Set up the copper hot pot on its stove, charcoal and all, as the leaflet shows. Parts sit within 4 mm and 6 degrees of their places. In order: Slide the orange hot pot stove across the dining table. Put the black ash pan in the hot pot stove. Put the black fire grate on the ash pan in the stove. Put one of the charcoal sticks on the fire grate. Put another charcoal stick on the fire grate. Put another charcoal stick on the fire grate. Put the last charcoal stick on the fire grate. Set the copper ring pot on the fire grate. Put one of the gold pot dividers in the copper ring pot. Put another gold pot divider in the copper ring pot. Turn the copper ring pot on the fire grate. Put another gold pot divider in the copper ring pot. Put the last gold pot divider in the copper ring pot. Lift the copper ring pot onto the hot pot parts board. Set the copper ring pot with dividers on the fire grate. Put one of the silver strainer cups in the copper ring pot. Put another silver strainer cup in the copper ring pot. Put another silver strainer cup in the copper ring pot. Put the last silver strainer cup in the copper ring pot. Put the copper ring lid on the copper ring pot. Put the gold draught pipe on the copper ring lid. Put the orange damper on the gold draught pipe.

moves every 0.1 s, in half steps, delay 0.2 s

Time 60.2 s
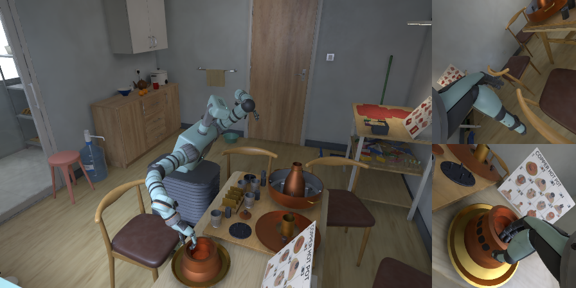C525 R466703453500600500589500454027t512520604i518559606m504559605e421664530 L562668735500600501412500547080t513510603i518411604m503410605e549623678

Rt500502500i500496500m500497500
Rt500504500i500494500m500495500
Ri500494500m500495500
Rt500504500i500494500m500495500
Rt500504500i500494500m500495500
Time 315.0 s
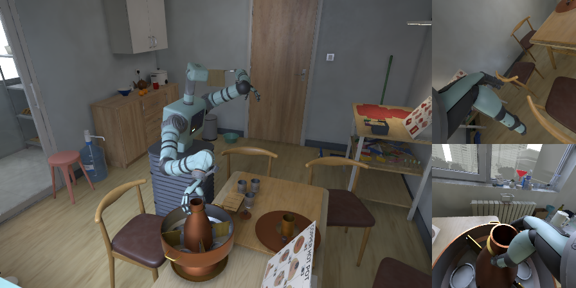C525 R477658451529582451414500449047t509510604i517568605m504571605e436655532 L563629734500600501412500547080t513510603i518411604m503410605e540593679

hold
hold
hold
R500488510503510500500
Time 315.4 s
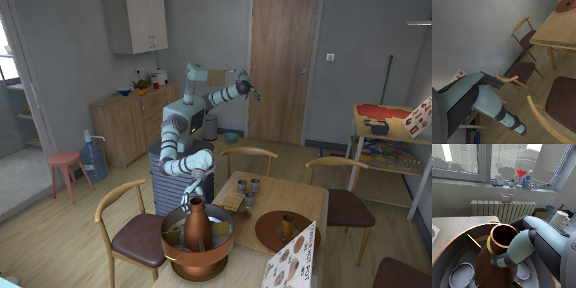C525 R477658452529582451414500449047t509510604i517568605m504571605e436655532 L563629734500600501412500547080t513510603i518411604m503410605e540593679

R501492508506518499500
R501496508504514501500
R498498509
R495492509
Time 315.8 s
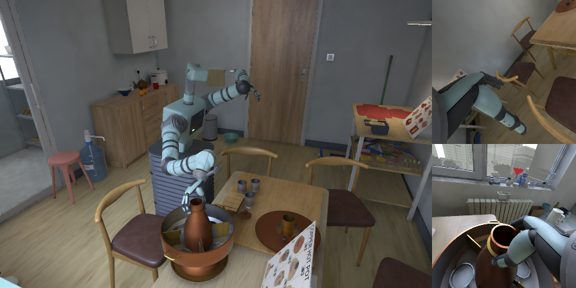C525 R478659452525584451410502457047t508510604i517568605m504571605e441655533 L563629734500600501412500547080t513510603i518411604m503410605e540593678

hold
hold
hold
R499484512
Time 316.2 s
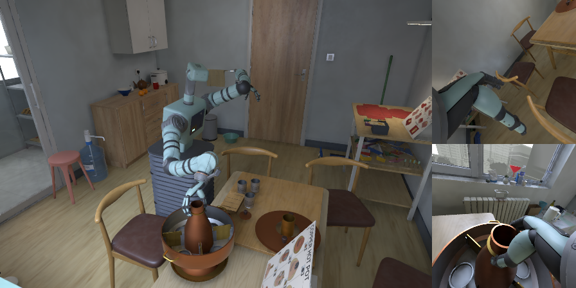C525 R478661452525584451409502458047t508510604i517568605m504571605e441655533 L562629734500600501412500547080t513510603i518411604m503410605e540593679

R500486513
R499486512
R497486510498502499500
hold
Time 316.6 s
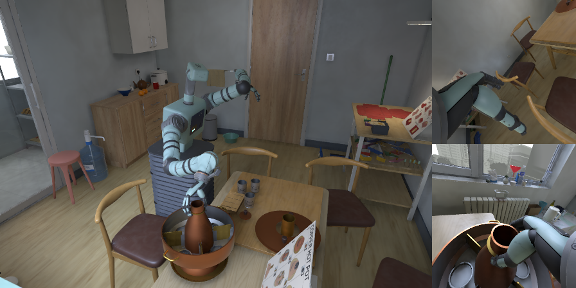C525 R478661452525584451409502458047t509510604i517568605m504571605e441656533 L563629734500600501412500547080t513510603i518411604m503410605e540593679

R497484508500500500500
hold
R497482510
R497482510
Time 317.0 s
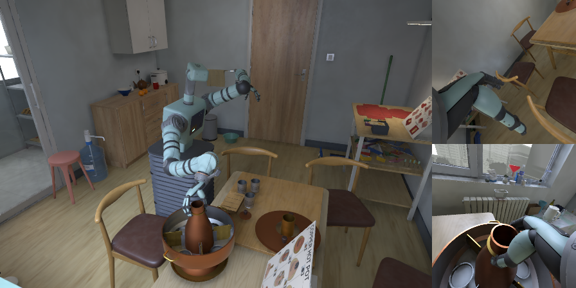C525 R478661452525584451409502458047t508510604i517568605m504571605e441656533 L563629734500600501412500547080t513510603i518411604m503410605e540593679

hold
R495484509
R495486509
R497488508
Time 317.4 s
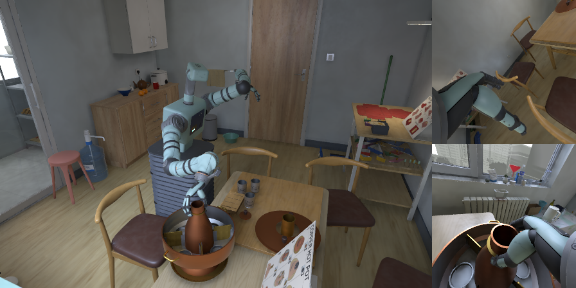C525 R478661452525584451409502458047t508510604i517568605m504571605e441656533 L563629734500600501412500547080t513510603i518411604m503410605e540593679

R498488509
R497488510
R497490508
R497490508
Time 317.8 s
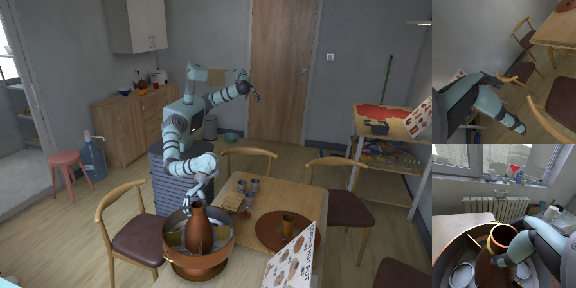C525 R478662452524584451409502458047t509510604i517568605m504571605e441656533 L562629734500600500412500547080t513510603i518411604m503410605e540593678

Rt506540487m500483496
hold
hold
R498486506
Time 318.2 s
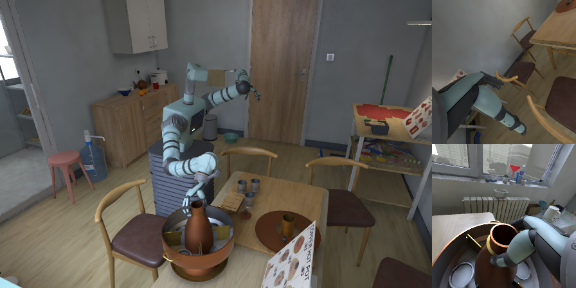C525 R478662452524584451409502458047t510510604i518568605m504571605e441656533 L562630734500600500412500547080t513510603i518411604m503410605e540593678

R498484506
R498484506500498500500
R498484503
R496486505
R497488508
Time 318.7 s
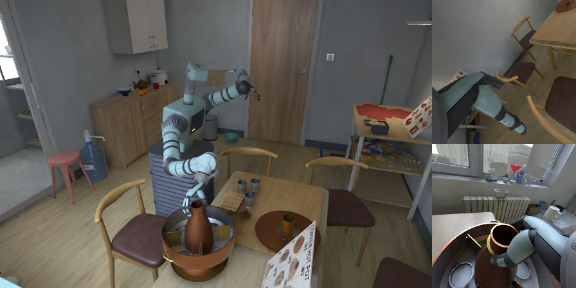C525 R478662452525584452410502457047t509510604i517568605m504571605e441656533 L563629734500600501412500547080t513510603i518411604m503410605e540593678

R497490508
R497492508
hold
hold
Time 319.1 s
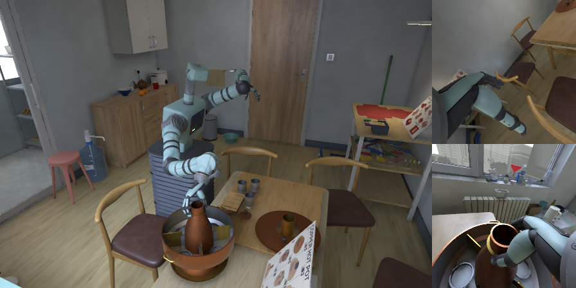C525 R478662452525584451410502457047t510510604i518568605m505571605e441656533 L562630734500600500412500547080t513510603i518411604m503410605e540593678

R499502504t502521497i500487499m499491499
R499504504t499500500i500499500m500499500
Rt500499500i500501500m500501500
R499504502500500500500t499499500i499501500m500501500
Rt500499500i499501500m500502500
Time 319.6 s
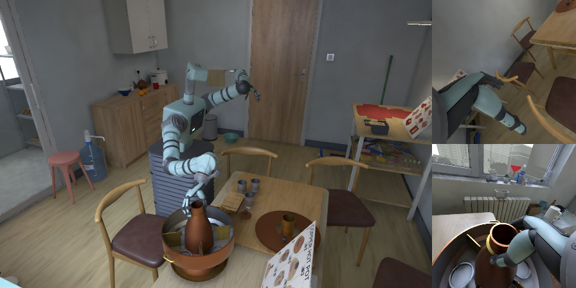C525 R478662452525583451410502457051t510508604i518570605m505573605e441656533 L562630735500600500412500547080t513510603i518411604m503410605e540593678

Rt500498500i500502500m500502500
R499498504t501491500i500508500m499508500
Rt502485499i500515499m499515499
Rt502490500i500511500m499511500
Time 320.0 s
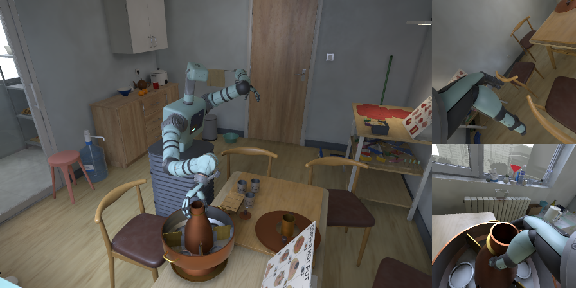C525 R478663452525584451410502457055t510506604i518572605m505575605e440656533 L563630735500600500412500547080t513510603i518411604m503410605e539593678

Rt502496500i500504500m499504500
Ri500498500m499497500
Ri500498500m500496500
Rt500501500m500497500
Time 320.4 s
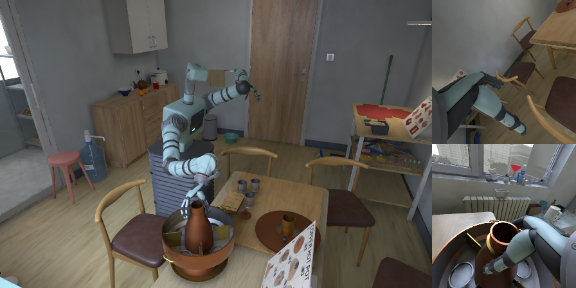C525 R478663452525584451410502457076t513495604i518583605m504584605e440656533 L562630735500600500412500547080t513510603i518411604m503410605e539593678

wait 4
R500498500
hold
R499496502
hold
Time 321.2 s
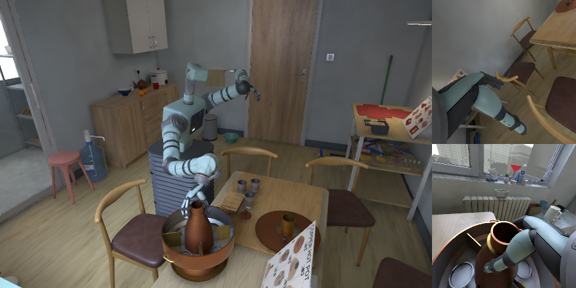C525 R478663452525584451410502457075t513496604i518583605m504583605e441656533 L562630735500600500412500547080t513510603i518411604m503410605e539593678

hold
R491490518
R483482535
R476478547e499542517
R468476554502500501500e518552526
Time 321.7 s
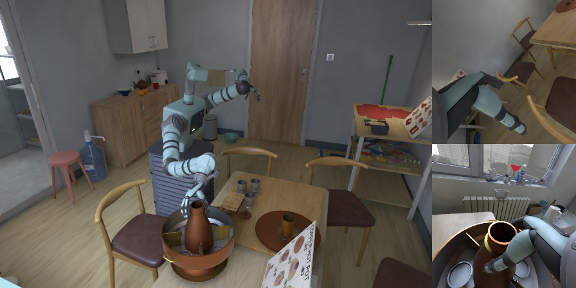C525 R476662455525583451410502457075t513496604i518583605m504583605e439659534 L562630734500600500412500547080t513510603i518411604m503410605e539593678

R463484542511500506500e533538523
R460494525521500512500e540514513
R457502513528502516500e545498507
R455506506532502517500e544486502
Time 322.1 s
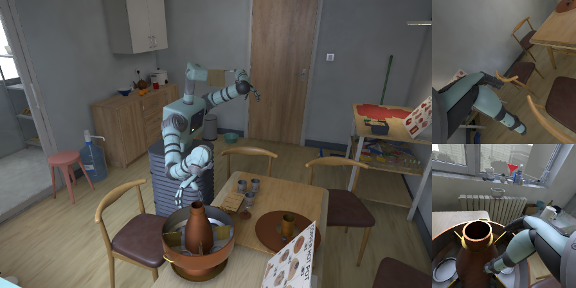C525 R467659464521589460410502457075t513496604i518583605m504583605e444667538 L562630735500600500412500547080t513510603i518411604m503410605e539593678

R458510495534502519500e531472493
R461514482534502519500e512458481
R464516475532500517500e497446475
R466518471529500515500
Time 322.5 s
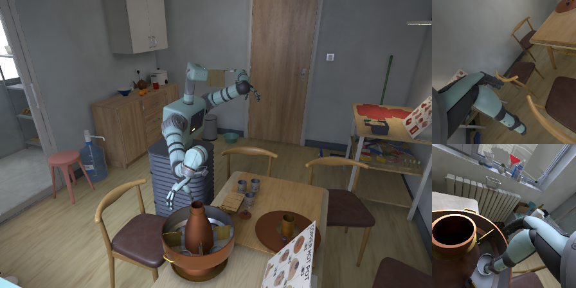C525 R459663462510598481409501458075t513496604i518583605m504583605e450661537 L563630735500600500412500547080t513510603i518411604m503410605e539593678

R473512476521500512500
R478506486514500508500
R488500496506500505500
R496498502
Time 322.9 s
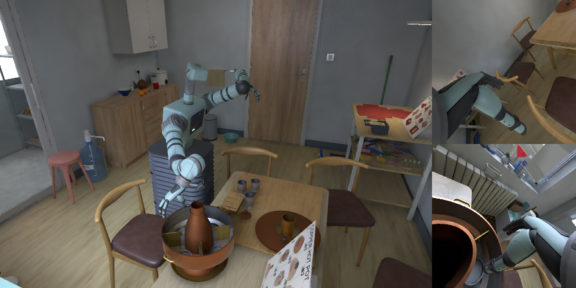C525 R453667457501600499409500458075t513496604i518583605m504583605e448650532 L562629734500600500412500547080t513510603i518411604m503410605e539593678

R499496502500500500500
hold
hold
R499476504t500503500i500497500m500497500
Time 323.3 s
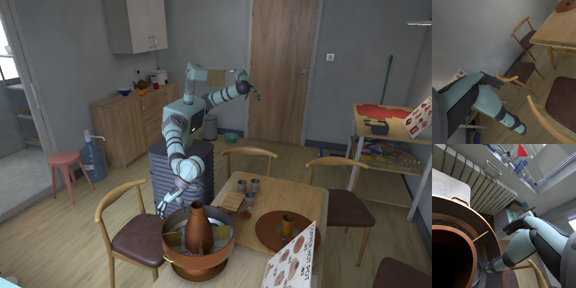C525 R453667457500600500409500459075t513496604i518583605m504583605e448649532 L562630735500600500412500547080t513510603i518411604m503410605e539593678

R501458506t500507501i500496501m500498500
R504448511497494500500t501521501i500487501m500493500
R512450520497486500500t500506500i500497500m500498500
R527468534494472501500t500495499i500502499
